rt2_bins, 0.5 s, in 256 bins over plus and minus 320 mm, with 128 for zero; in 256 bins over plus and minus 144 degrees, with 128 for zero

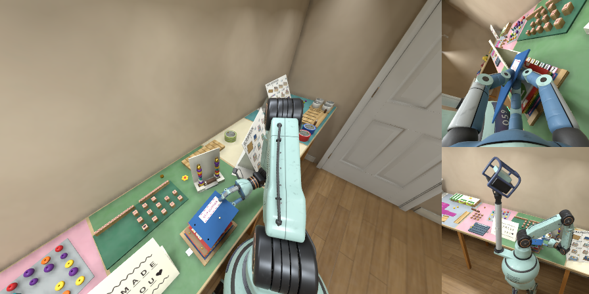R 252 -93 120, 35 92 -18, 3 -20 -98, 0, tips 0 -9 147, 6 4 146, -5 5 146. Base. Camera 28 149 741, 51 -54 -67, -73 -69 0

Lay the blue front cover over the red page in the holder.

0 128 130 127 128 128 128 244 128 128 128 128 128 128 128 128 128 128 128 128
